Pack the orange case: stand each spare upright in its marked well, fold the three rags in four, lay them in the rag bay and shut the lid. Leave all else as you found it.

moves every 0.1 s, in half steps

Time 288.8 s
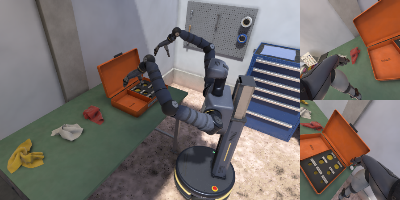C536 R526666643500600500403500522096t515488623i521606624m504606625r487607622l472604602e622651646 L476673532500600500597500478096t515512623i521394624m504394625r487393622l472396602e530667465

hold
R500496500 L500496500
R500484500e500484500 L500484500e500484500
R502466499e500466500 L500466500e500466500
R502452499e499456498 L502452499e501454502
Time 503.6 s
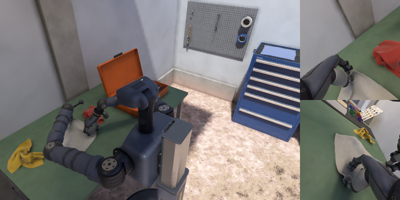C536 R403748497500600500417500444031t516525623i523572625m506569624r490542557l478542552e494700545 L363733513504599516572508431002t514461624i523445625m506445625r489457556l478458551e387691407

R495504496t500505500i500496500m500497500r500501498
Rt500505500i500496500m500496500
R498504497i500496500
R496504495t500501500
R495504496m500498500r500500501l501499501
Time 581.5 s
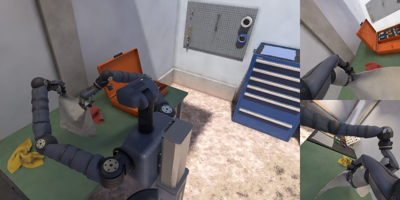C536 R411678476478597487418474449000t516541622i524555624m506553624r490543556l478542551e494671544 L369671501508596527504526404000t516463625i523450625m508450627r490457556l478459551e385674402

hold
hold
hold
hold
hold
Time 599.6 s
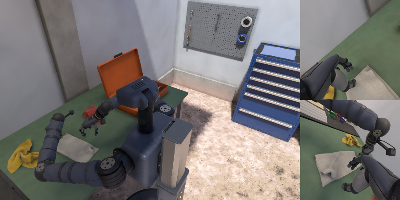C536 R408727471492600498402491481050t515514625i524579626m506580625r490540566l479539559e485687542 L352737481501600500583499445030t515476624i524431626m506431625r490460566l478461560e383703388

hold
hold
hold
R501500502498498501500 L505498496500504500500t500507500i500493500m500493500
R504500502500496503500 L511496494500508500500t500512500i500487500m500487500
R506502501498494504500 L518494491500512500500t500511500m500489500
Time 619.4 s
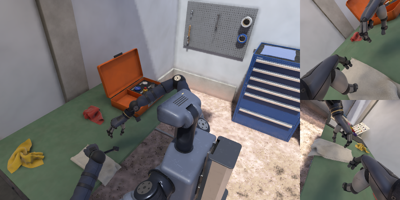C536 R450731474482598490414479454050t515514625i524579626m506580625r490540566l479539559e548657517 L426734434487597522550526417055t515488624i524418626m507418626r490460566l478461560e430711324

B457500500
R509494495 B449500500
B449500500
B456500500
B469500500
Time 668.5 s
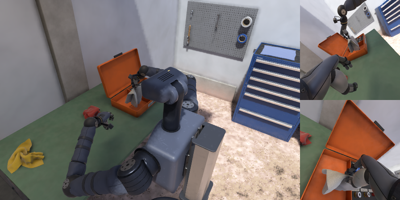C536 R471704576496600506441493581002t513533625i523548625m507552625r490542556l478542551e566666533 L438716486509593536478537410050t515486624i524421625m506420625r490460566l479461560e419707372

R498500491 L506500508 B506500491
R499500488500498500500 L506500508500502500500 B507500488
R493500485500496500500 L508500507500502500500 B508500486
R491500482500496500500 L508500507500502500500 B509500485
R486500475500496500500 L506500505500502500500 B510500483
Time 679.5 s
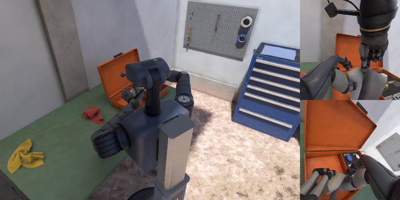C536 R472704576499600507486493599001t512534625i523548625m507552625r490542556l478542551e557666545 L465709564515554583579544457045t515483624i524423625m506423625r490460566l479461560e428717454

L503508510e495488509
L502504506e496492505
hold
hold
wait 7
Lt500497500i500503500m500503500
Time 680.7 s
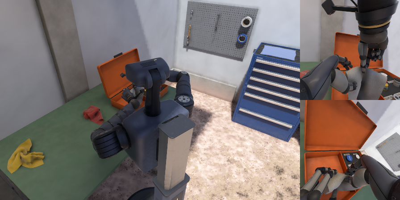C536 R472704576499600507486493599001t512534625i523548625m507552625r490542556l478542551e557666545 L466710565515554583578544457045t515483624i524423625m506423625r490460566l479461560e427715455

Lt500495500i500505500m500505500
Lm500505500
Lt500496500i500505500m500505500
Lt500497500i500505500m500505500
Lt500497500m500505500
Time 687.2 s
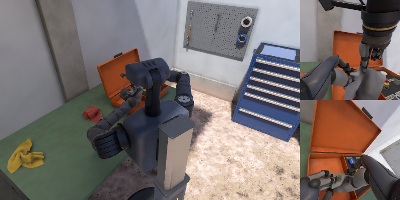C536 R468704579497600507474493596001t512533625i523547625m507552625r490542556l478542551e557666545 L462710568520558579577541451001t515466626i525449626m507450627r489457556l478458551e422710456

R477502515498476501500 L474496515491510495500e477480500
R477502515498476501500 L473496514490510497500
R477502515500476503500 L473498514490510497500
R477502515500476503500 L474498515491510495500
R478502517500478503500e496496501 L472498516491510495500
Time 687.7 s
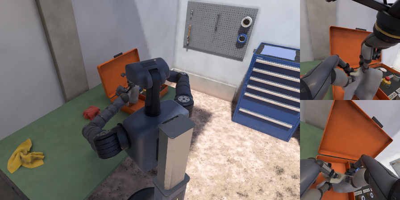C536 R462705583495600505453493588001t512533625i523547625m507552625r490542556l478542551e556667545 L455710572529564571574533441001t515466626i525450626m507450627r489457556l478458551e416705456

R479504516500478503500 L473498514492510496500
R478502514500476503500 L473496514492510496500
R477502515500476503500 L474496515489510496500
R478502517500476503500 L472496516489510496500
R478504517500476503500 L474498515492508496500
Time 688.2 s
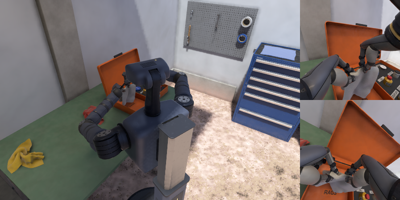C536 R456706587492600502435493576002t513533625i523548625m507552625r490542556l478542551e553668546 L448710575538568562569524432001t515466626i525450626m507450627r489457556l478458551e412698457

R477504515500478503500 L473498514492508496500e486468505
R477502515500478503500 L473498514489510496500
R477502515501476502500 L473496514489510496500
R478502517501476502500 L474498515492510496500
R479502516500478503500 L477498515492510496500
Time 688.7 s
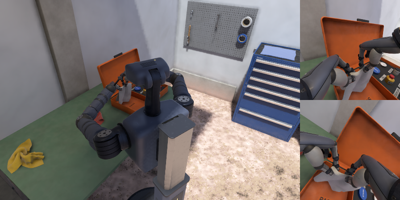C536 R449707591490600500421492560002t514533625i523548625m507552625r490542556l478542551e547669546 L441710579546571553564516424001t515466626i525450626m507450626r489457556l478458551e410690459

R481502515500480503500 L477498513492508496500
R486502511501484502500 L480496510493506498500
R489502509500488500500 L485498507496506498500
R490502507500490500500 L488498504496504498500
R494502505500494500500 L492498503
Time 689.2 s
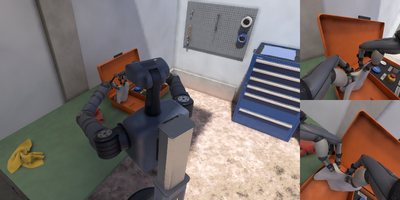C536 R445707594489599498413491548002t514533626i523548625m507552625r490542556l478542551e541671545 L437709582551573546559509420001t515466626i525450626m507450626r489457556l478458551e411686461

hold
R501500502500500500500 L499500498500502500500
hold
hold
hold
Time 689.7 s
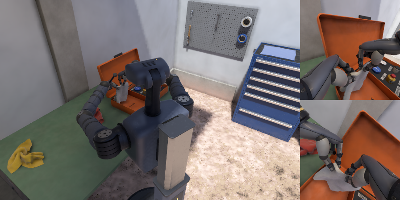C536 R445708594489599498412491547002t515533626i523548625m507552625r490542556l478542551e540671545 L436709582551573545559509420001t515466626i525450626m507450626r489457556l478458551e411686462

hold
hold
R503500500
hold
hold
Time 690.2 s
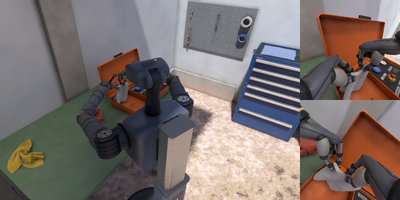C536 R445708594489599498412491547002t515533626i523548625m507552625r490542556l478542551e540671545 L436709582551573545559509420001t515466626i525450626m507450626r489457556l478458551e411686462

hold
hold
hold
hold
hold
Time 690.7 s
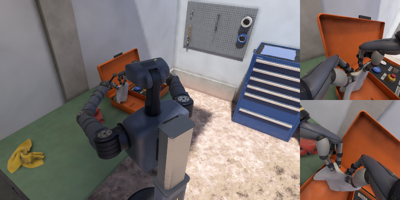C536 R445708594489599498412491547002t515533626i523548625m507552625r490542556l478542551e540671545 L436709582551573545559509420001t515466626i525450626m507450626r489457556l478458551e411686462

R504506502 L502508499
R507514502 L504518499
R507520502 L506530498
R508522501 L506534498
R512524499 L509534495e502512499
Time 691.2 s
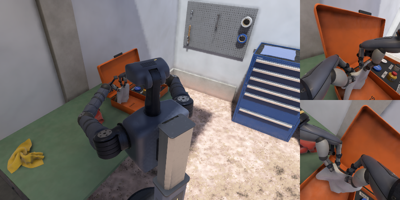C536 R446712594489599498412491547002t514533626i523549625m507551625r490542556l478542551e541673545 L438715582551573545559509420001t515466626i525450626m507450626r489457556l478458551e412688461

R516524495 L512534493
R521522491 L517528489
R525520486 L523524485
R528518484500500500500 L524520482
R529516482e536502500 L524520482
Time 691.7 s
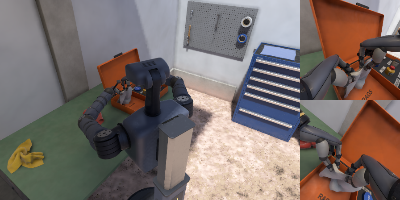C536 R451718591489599498412491547002t515533626i524549625m507551625r490542556l478542551e548676545 L443722579551573546559509420001t515466626i525450626m507450626r489457556l478458551e412693460

R529516482e537498499 L524518482
R527516482 L524516482
R527516482 L524514482
R529516482 L522514483
R529516482 L522514483
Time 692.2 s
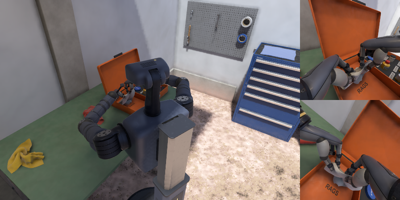C536 R459722586489599498412491547002t515533626i524549625m507551625r490542556l478542551e558677544 L449726575551573546559509420001t515466626i525450626m507450626r489457556l478458551e412698457

R529516482 L524514482
R528516481 L524514482
R528516481 L524512482
R529514482 L524510482e500510493
R529512482 L527510482e501508494
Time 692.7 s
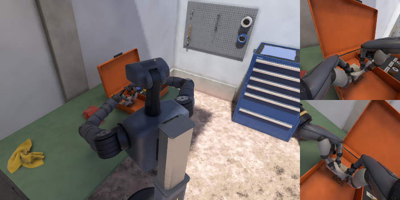C536 R466726582489599498412491547002t515533626i524549625m507551625r490542556l478542551e566678543 L456729570551573546559509420001t515466626i525450626m507450626r489457556l478458551e412702455

R529512482 L527508482
R531512481 L527508479
R530510480 L525508480
R528508481 L522506483
R523508487 L519504485
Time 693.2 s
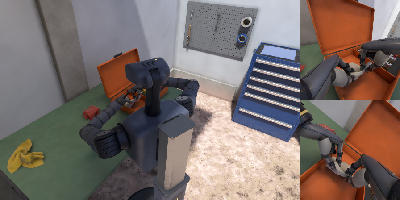C536 R473729577489599498412491547002t515533626i524549625m507551625r490542556l478542551e574678540 L463731566551573546559509420001t515466626i525450626m507450626r489457556l478458551e414706453

R515506491 L514504489
R509504495
hold
L500498500
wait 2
L499496498t500491497i499501499m499500498r500501502l501501501
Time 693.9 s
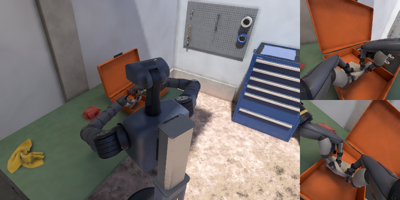C536 R474730576489599498412491547002t515533626i524549625m507551625r490542556l478542551e576678539 L464732565551573545559509420001t515466626i525450626m507450626r489457556l478458551e414707453

Lt500502498i500489501m500489499r500501504l501502505
Lt500509499i499488499m500482499r500502508
Lt499512500i498485499m500483500r500501505
Li499489499l500500502
Lt500503500m499497500r500500502l500500502
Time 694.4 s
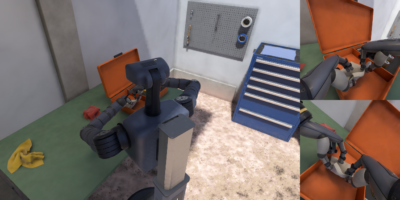C536 R474730576489599498412491547002t514533626i524549625m507551625r490542556l478542551e576678539 L464732565551573545559509420030t515476625i524432625m507430625r490459563l478460557e414707453

hold
Lr500500502l500500502
L500498500
Lr500501501
L500496500l501501501
hold
L500496500
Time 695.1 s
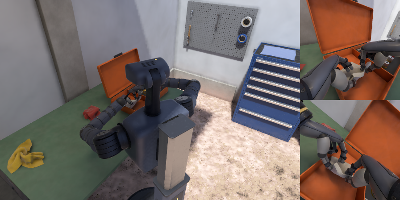C536 R474730576489599498412491547002t514533626i524549625m507551625r490542556l478542551e576678539 L464731565551573545559509420030t515476624i524431625m506430625r490460566l479461560e414707453

hold
L502496499
hold
L500498500
hold
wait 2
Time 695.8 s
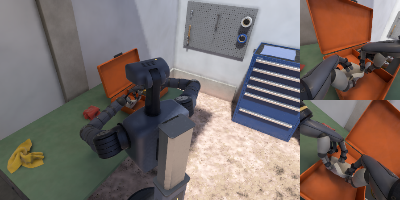C536 R474730576489599498412491547002t514533626i524549625m507551625r490542556l478542551e576678539 L464731565551573545559509419030t515476624i524430625m506430625r490460566l479461560e414706453

R502500499 L495492494
R502500496 L490484487
R502500496502502499500 L485474481
R502502496 L482466476e469484486
R504506495503502498500 L479464473500502500500
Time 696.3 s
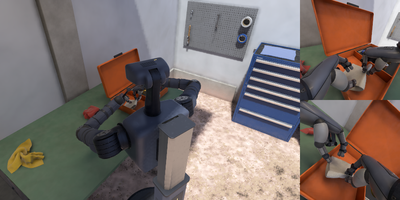C536 R475730575490599499413491548002t514533626i524549625m507551625r490542556l478542551e577678539 L461724561551573546559509420030t515476624i524430625m506430625r490460566l479461560e409705451

R504510492503502498500 L477466470500504500500
R505514491503504498500 L476468468499510498500
R507518490503504498500 L473470468499514498500
R506522488503504498500 L471472469500516500500
R506524488503504498500 L471472469500516500500
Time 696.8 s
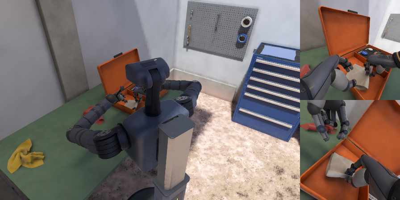C536 R476735573492600502414492551002t514533626i524549625m507551625r490542556l478542551e578679538 L454716552556573540550509414030t515476624i524430625m506430625r490460566l479461560e399700444

R507526490503506498500 L470474468498518501500
R507526490503506498500 L472476466500518503500e458462469
R505528491 L470484468500520503500e463466468
R504528492502504499500 L472490471498520504500e471472472
R502526493499504498500 L476496475496516505500
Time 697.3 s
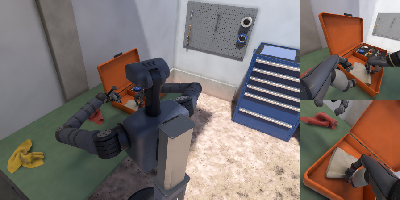C536 R478742570494600505416492554002t514533626i523549625m507551625r490542556l478542551e579682538 L447712543559575529535509407030t515476624i524430625m506430625r490460566l479461560e390692436

R501520494 L481498479498514504500
R502514499500502500500 L486498485498510501500
R502510499 L491496492498506501500
L496498495498504501500
R502500499
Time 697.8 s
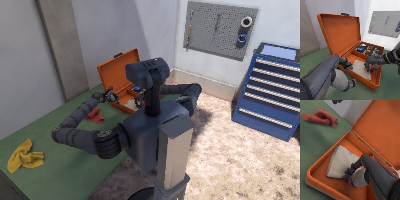C536 R478745570494600504417493555002t514533626i523549625m507551625r490542556l478542551e579684537 L444711540560576524528509404030t515476624i524430625m506430625r490460566l479461560e387689433

hold
hold
R500500500499500498500
R498498501498500497500t502511497i500501500m499500499r500499502l500499501
R498498501498500497500t501502498i500510501m500508500r500498506l501497503
R498498501t501495499i501515501m500514500l501498507
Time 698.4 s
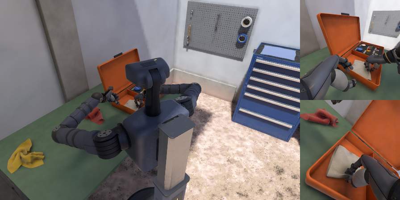C536 R478745570496600503417495556004t514535625i524552626m506554625r490541558l478540553e578683538 L444712540560576524528508404030t515476624i524430625m506430625r490460566l479461560e387689433

R498498501499500498500t501492499i500516499m500513500
R498498501498500497500t500493500i500510499r500500502l500500504
R497498500m500502500r500500502
R497498500499500498500r500500502l500500502
R498498501499500498500r500500502
